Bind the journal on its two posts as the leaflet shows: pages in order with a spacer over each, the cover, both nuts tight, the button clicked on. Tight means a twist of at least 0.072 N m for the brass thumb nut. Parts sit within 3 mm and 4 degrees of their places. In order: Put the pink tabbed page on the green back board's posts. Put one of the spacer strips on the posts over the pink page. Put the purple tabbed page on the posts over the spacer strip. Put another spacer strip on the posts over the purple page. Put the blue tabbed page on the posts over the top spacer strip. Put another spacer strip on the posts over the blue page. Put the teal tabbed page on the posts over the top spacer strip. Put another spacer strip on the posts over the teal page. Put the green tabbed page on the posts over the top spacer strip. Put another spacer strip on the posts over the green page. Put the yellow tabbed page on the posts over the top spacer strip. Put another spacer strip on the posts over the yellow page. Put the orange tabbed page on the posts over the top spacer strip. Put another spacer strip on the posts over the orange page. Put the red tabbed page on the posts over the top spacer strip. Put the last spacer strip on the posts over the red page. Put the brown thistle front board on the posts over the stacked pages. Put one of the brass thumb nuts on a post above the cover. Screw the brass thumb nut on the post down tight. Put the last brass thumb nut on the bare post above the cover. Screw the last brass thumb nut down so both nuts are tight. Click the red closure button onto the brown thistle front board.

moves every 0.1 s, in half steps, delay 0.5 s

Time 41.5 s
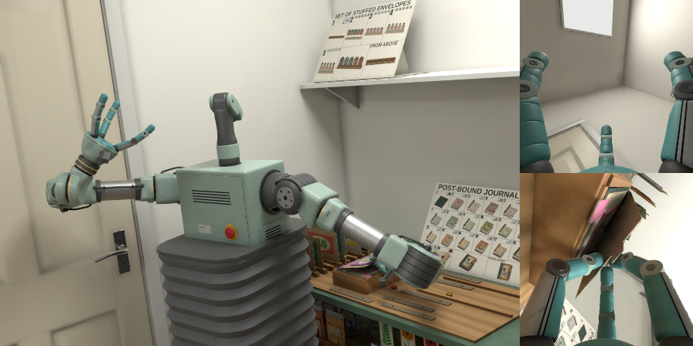C510 R578665722458524587485403519008t500487646i509507645m490507645e583631606 L412521641564425516576564492142t500582647i571459647m429459647e346578695

R519498476
R521496472501498498500
R519488476499494493500
R515478483497486487500
R508472488493474474500
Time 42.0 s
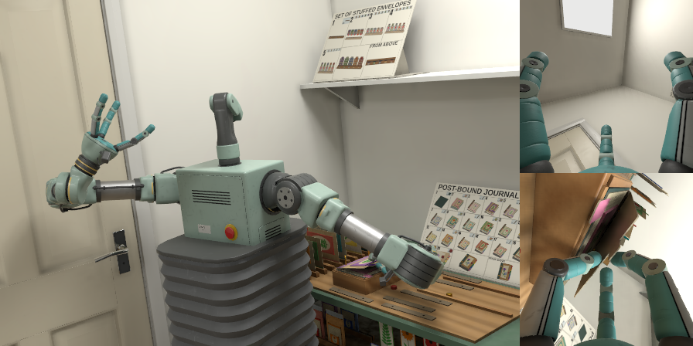C510 R578665721458524587485403519015t500484647i513507646m487507647e583631606 L412521641564425516576564492142t500582647i571459647m429459647e346578695

R505474489490462461500t500496500i504502501m496502500
R507486481488450449500t500488500i511507501m489507500
R510502471486442444500
R513514457484438438500
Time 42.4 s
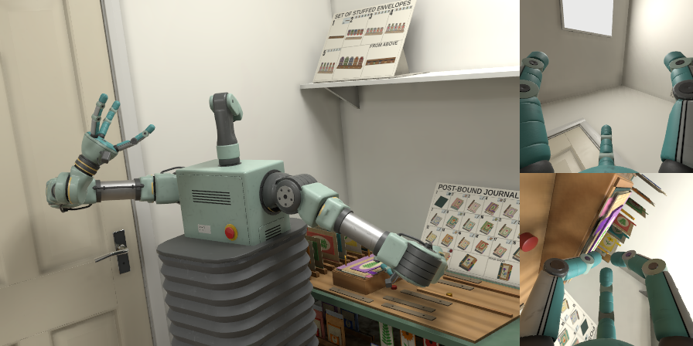C510 R581665716457524587484403519015t500484647i513507646m487507647e583629604 L412521641564425516576564492142t500582647i571459647m429459647e346578695

R512520450483436435500
R512520446483436435500
R510522445483436435500
R510522445483436435500
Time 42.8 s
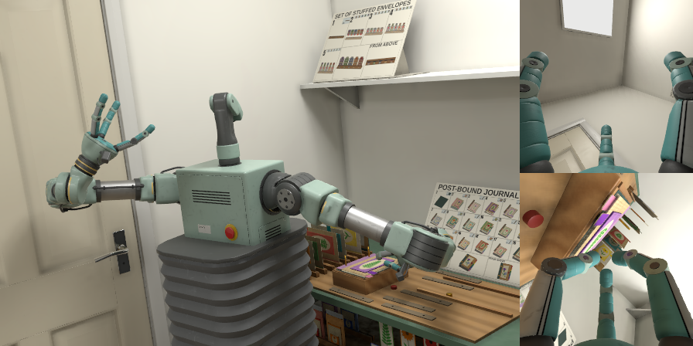C510 R583662714447538576461410518023t500480647i516509647m483509647e589620606 L412521641564425516576564492142t500582647i571459647m429459647e346578695

R510522445483436435500
R510522445483436435500
R508522444485436436500
R508524445484438438500
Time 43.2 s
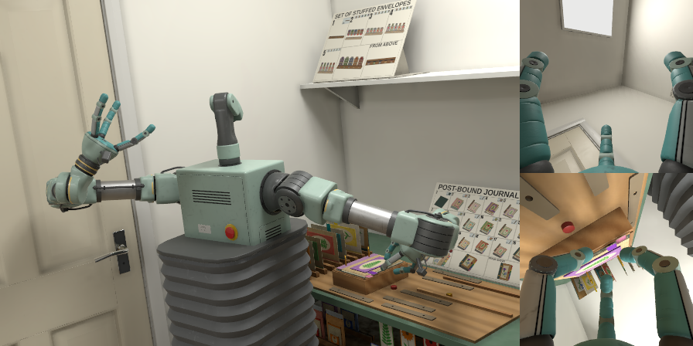C510 R585665706442562552429429506039t500472647i524514647m476514647e594614611 L412521641564425516576564492142t500582647i571459647m429459647e346578695

R507522447485442441500
R507518456487452451500
R504516466490462461500
R501518480494478477500
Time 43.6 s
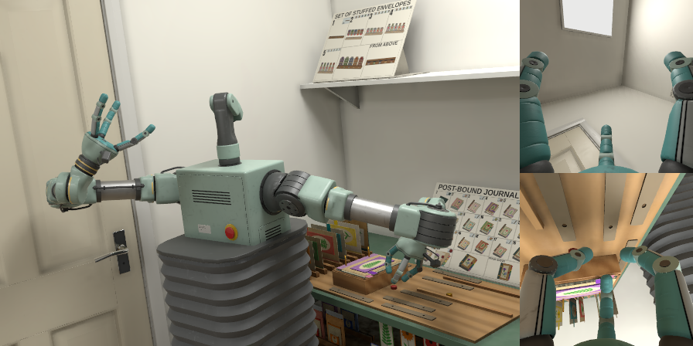C510 R587671693460589521410465475040t500472647i524514647m476514647e597610613 L412521641564425516576564492142t500582647i571459647m429459647e346578695

R500522491497488487500
R499516497
hold
hold
